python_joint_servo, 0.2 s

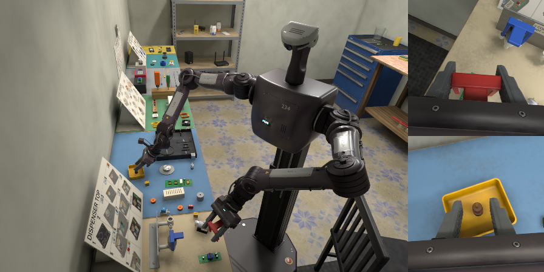R joints 73 76 -121 88 -12 -36 -49, 496 -572 56, 52 -44 -73, -64 -77 0, 36. L joints 96 29 -122 108 -37 -41 -35, 552 42 177, 65 -15 -74, -22 -98 0, 54. Torso joints 875. Base. Camera 1005 438 1037, -58 -58 -58, -73 69 4
right.servo_j([1.280, 1.319, -2.114, 1.540, -0.204, -0.625, -0.847])
right.gripper.move(0.036)
left.servo_j([1.668, 0.511, -2.130, 1.885, -0.643, -0.708, -0.618])
left.gripper.move(0.054)
torso.move(0.875)
base.move(0.000, 0.000, 0.000)

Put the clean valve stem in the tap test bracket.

right.servo_j([1.326, 1.420, -2.085, 1.675, -0.258, -0.677, -0.884])
left.servo_j([1.668, 0.511, -2.130, 1.886, -0.644, -0.708, -0.617])
left.gripper.move(0.044)
